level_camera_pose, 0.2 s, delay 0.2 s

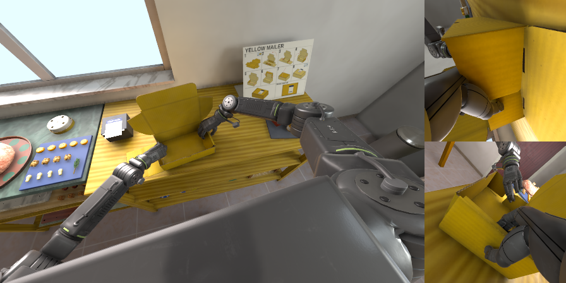R -25 589 401, -16 99 -5, -91 -16 -37, 23, tips 14 27 101, 17 61 104, 3 64 104, -10 61 102, -23 63 92. L -250 587 336, -24 51 83, -96 2 -29, 0, tips 11 -32 104, 20 -44 106, 7 -42 103, -9 -36 47, -18 -35 42. Base. Head -17 58. Camera 631, 0 85 53, 100 0 0
R494647350484599495409484463023t500500500i500500500m500500500r500500500l500500500 L437647334476551583404502471000t500500500i500500500m500500500r500500500l500500500 B500500500 E500500

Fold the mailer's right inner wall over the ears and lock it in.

R494651350493600497408493462000t500510498i500493499m500494500r500499500l500498500 L437649334476551582404501471000t504483493i498510496m498507497r500501500 E499499
